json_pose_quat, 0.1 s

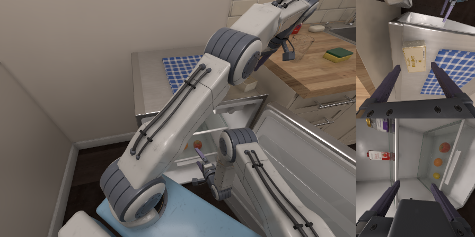R 645 175 483, 58 70 -42, -27 -32 -91, 80. L 862 106 923, 17 29 -94, -86 52 0, 80. Camera 227 42 1261, 57 36 -74, 53 -85 0
{"right": {"position": [0.645, 0.175, 0.483], "rotation": [0.506, -0.793, 0.287, -0.184], "gripper": 0.080}, "left": {"position": [0.862, 0.106, 0.923], "rotation": [0.149, -0.485, 0.858, 0.086], "gripper": 0.080}}

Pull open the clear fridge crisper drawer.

{"left": {"position": [0.866, 0.113, 0.885], "rotation": [0.149, -0.485, 0.858, 0.085]}}
